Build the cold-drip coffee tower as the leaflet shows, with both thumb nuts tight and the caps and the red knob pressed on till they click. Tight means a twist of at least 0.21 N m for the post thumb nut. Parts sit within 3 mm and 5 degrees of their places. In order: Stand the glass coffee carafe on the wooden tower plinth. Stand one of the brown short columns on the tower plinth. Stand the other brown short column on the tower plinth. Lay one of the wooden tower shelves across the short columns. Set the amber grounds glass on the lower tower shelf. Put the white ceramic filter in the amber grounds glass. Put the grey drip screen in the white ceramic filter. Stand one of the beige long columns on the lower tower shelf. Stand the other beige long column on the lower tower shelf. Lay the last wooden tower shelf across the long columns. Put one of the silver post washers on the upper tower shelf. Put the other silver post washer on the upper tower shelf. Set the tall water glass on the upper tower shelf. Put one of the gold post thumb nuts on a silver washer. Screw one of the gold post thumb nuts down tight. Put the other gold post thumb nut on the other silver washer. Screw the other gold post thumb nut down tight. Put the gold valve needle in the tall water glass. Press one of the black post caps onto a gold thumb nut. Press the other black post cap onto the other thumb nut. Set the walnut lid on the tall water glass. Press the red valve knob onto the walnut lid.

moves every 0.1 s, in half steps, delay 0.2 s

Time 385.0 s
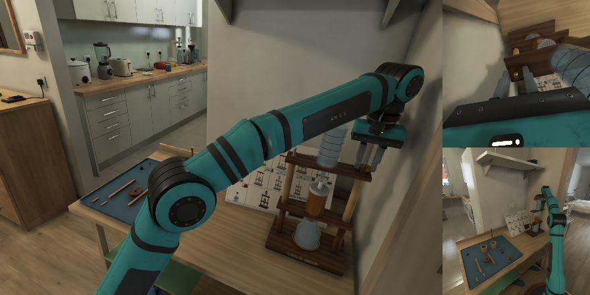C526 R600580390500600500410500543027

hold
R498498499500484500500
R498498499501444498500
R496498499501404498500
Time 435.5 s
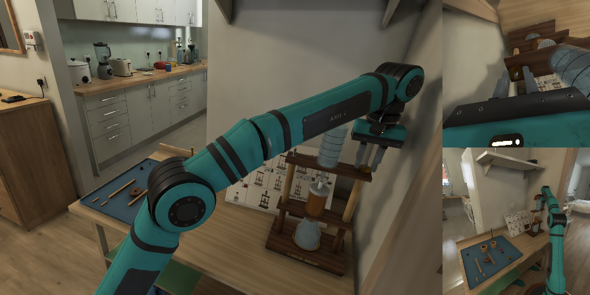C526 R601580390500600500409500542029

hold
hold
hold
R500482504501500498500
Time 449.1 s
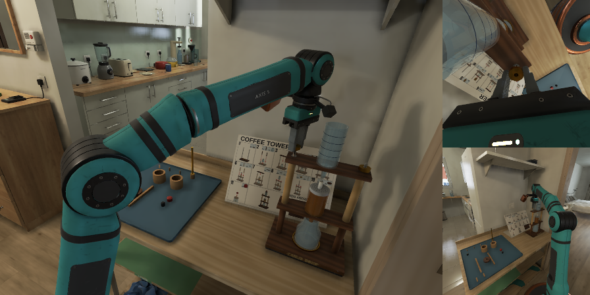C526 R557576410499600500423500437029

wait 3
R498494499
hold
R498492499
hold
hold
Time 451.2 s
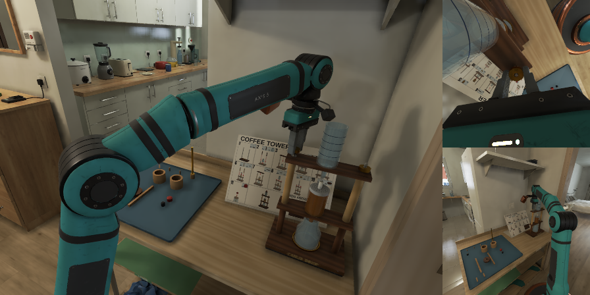C526 R557580410499600500423500437029

R498494499
hold
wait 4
R497494501501540498500
R497494501501582498500
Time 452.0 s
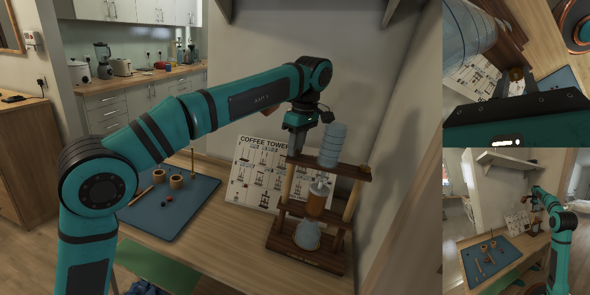C526 R557581410499600500423500437029

R497494501500614500500
R497494501500620500500
R498494499501620498500
R498494499501620498500
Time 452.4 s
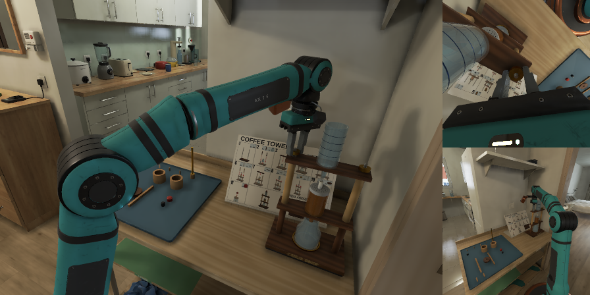C526 R557581410499600500402499479029

R498494499501620498500
R497494501501620498500
R497494501501620498500
R497494501501614498500
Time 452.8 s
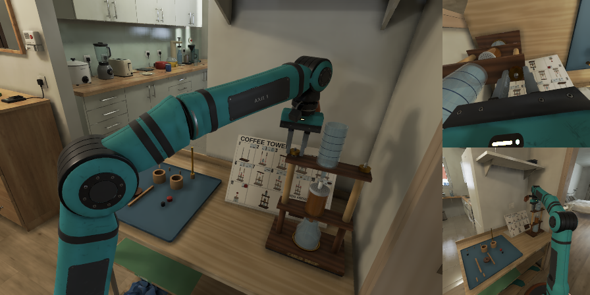C526 R557581410500600500413500550029

R496494500501580498500
hold
hold
hold
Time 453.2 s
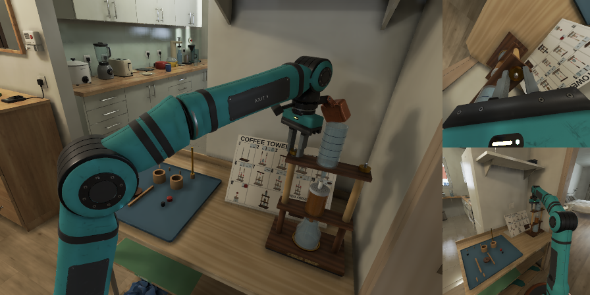C526 R557581410500600500457500590029

hold
R497496497
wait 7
R499496497500500500510
R496496499
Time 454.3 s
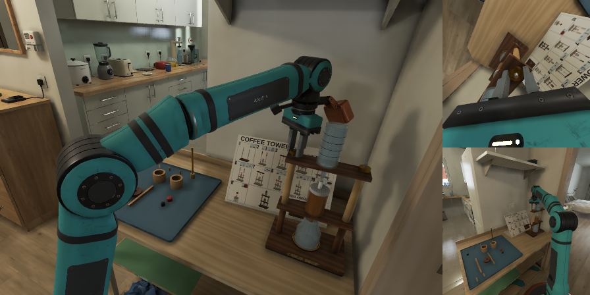C526 R557581410500600500458500591029

R498494499
hold
R498496499500490500500
R496498499500450500500
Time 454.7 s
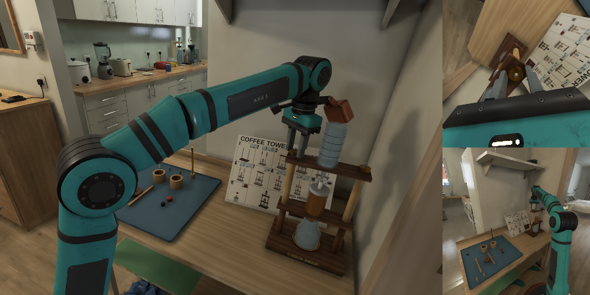C526 R557580410500600500459500591039

R496496499500408500500
R497496497501378498500
R499496497500368500500
R499498497500366500500
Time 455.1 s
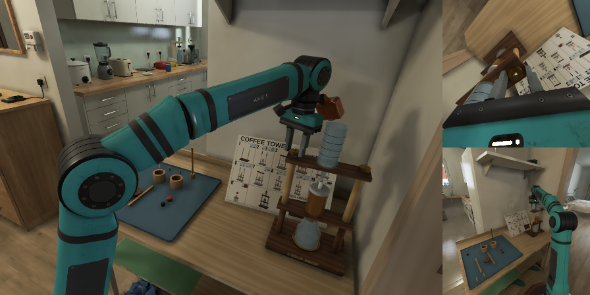C526 R557580410500600500423500564039

R499498497500366500500
R497498497502366501500
R497496497502366501500
R496496499500366500500
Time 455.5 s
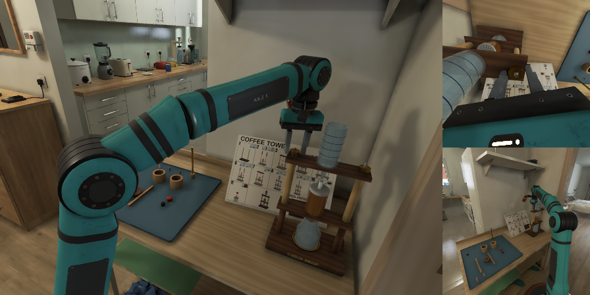C526 R557580410501600500401501488039

R498496499500366500500
R498496499500366500500
R499496497499366502500
R499498497497366501500
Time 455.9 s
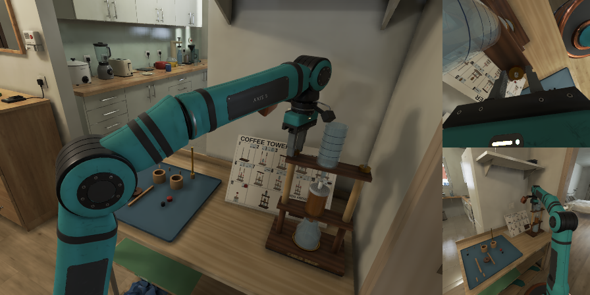C526 R557580410500600501442501419039

R497498497498376499500
R497498497500416500500
R497496497500460500500
hold
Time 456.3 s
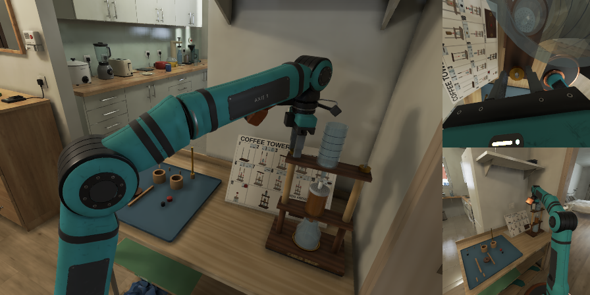C526 R557580410500600500512500401039

R498498499
hold
R499498497500502500481
hold
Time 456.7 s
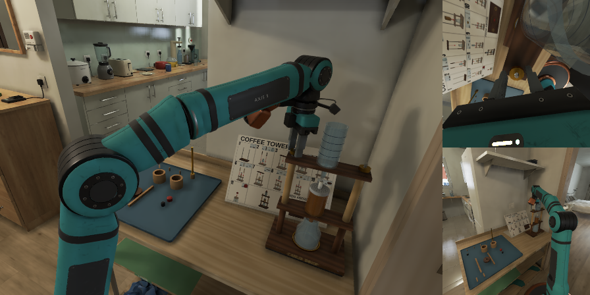C526 R557580410500600500516500401039

hold
hold
R498496499500510500500
R498496499500550500500
R498496499500594500490
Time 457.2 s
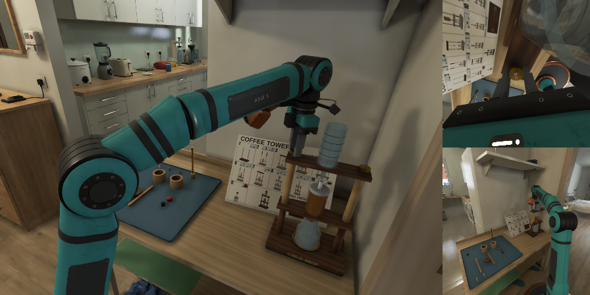C526 R557580409499600500516500401027

R498496499500624500500
R498496499500632500500
R498496499500634500500
R498496499500636500500
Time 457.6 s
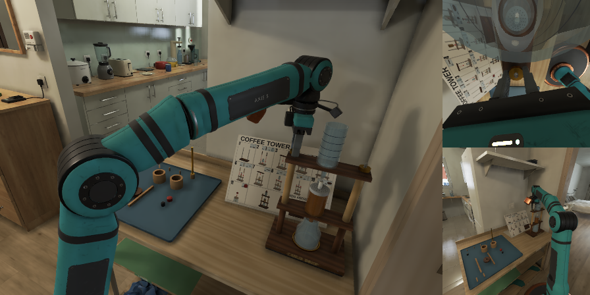C526 R557580410499600500462500407027

R498496499500636500500
R498496499500636500500
R498496499500634500500
R498496499500634500500
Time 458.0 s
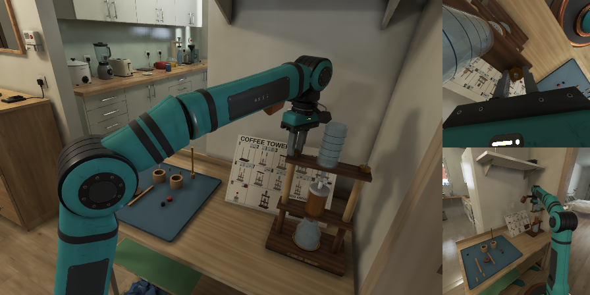C526 R557580410500600500406500465027

R498496499500634500500
R498496499500636500500
R498496499500636500500
R498496499500626500500
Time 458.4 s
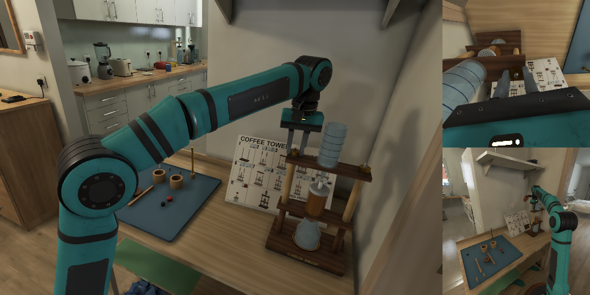C526 R557580410500600500410500544027

R498496499500584500500
R498496499500542500500
hold
hold
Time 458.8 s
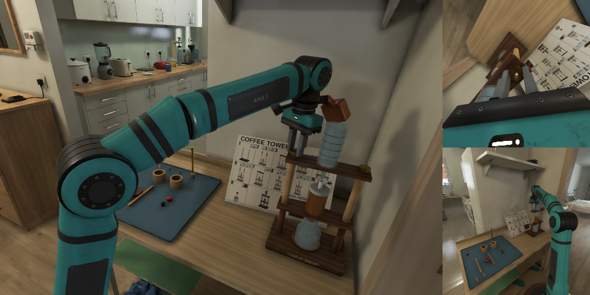C526 R557580410500600500457500590027

hold
R499498497
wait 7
R499498497500500500511
R496496499
hold
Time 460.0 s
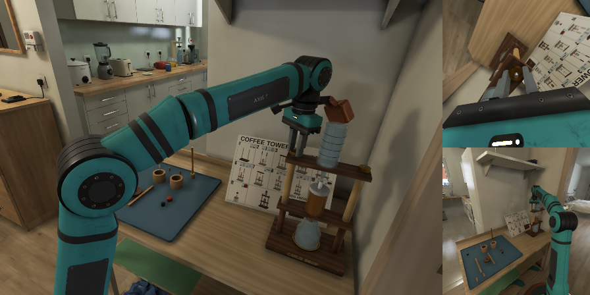C526 R557580410500600500459500591027

hold
R496496499501498498500
R498496499501466498500
R498496499500422500500
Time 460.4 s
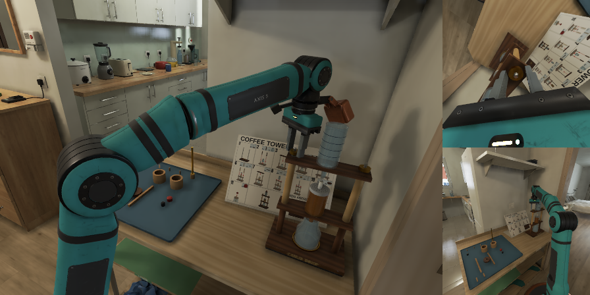C526 R557580410500600500459500591038

R497496497500386500500
R497498497500370500500
R497498497500366500500
R497496497500366500500
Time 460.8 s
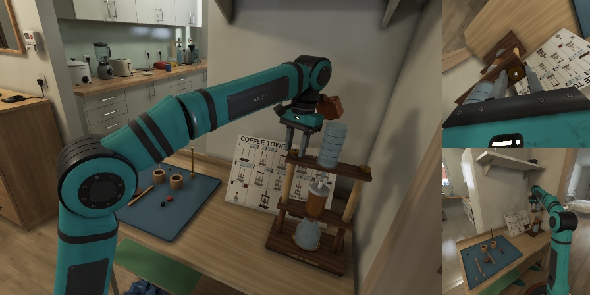C526 R557580410500600500422500563038

R499496497500366500500
R499496497502366501500
R499498497500366500500
R498498499499366502500
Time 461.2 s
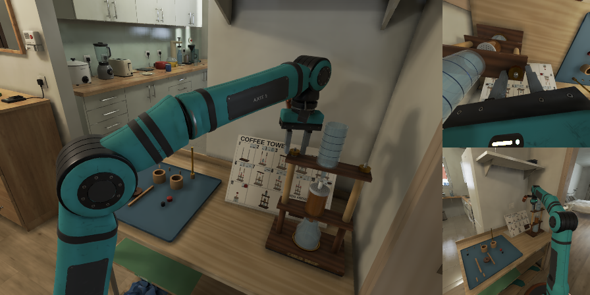C526 R557580410501600500401501485038

R496498499499366502500
R496496499499366502500
R497496497500366500500
R499496497500368500500
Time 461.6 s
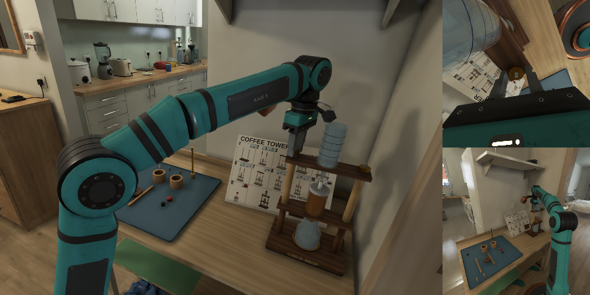C526 R557580410500600500444500417038

R499498497500400500500
R499498497500444500500
hold
hold
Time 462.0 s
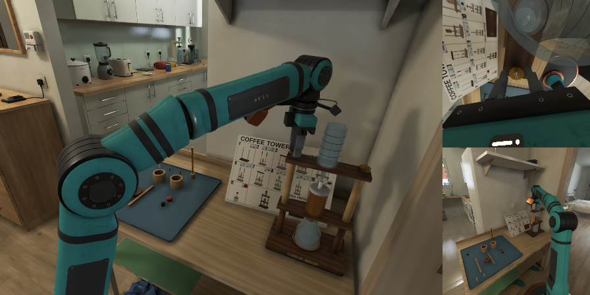C526 R557580410499600500513500401038

hold
R498498499500500500481
hold
hold
hold
